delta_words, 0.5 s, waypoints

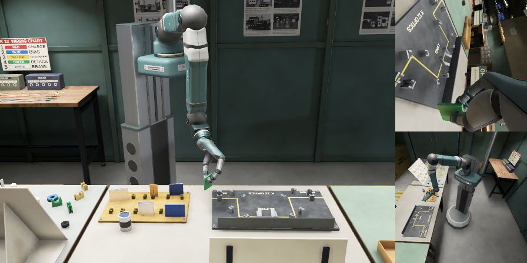R 26 602 1131, -29 80 -53, 82 -7 -56, 2, tips 15 38 124, 21 54 126, 4 55 125. Base. Camera 728, -1 35 94, 100 2 0

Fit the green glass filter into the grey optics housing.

R right 191 away 26 ccw 19 close 2t501509497i499494498m500497499 B500500500
